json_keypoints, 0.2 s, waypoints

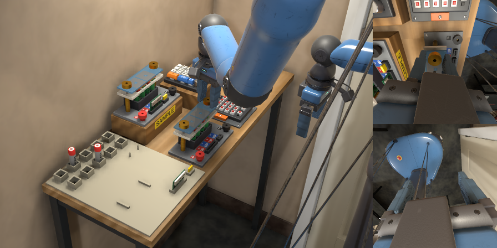R 151 -216 98, 0 0 -100, 0 -100 0, 94. L 429 -131 106, 1 0 -100, -99 14 -1, 36. Base. Camera -169 864 876, 45 -67 -60, -82 -58 3
{"right": {"points": [150.7, -216.4, 218.4, 150.8, -159.4, 98.4, 150.7, -273.4, 98.4]}, "left": {"points": [428.8, -130.8, 225.5, 401.8, -127.3, 105.4, 457.1, -135.0, 105.7]}, "base": [0.0, 0.0, 0.000]}

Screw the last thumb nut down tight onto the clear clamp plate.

{"right": {"points": [150.6, -216.3, 218.4, 150.7, -159.3, 98.4, 150.6, -273.3, 98.4]}, "left": {"points": [428.6, -131.0, 226.2, 402.9, -140.1, 106.0, 455.7, -121.9, 106.3]}}
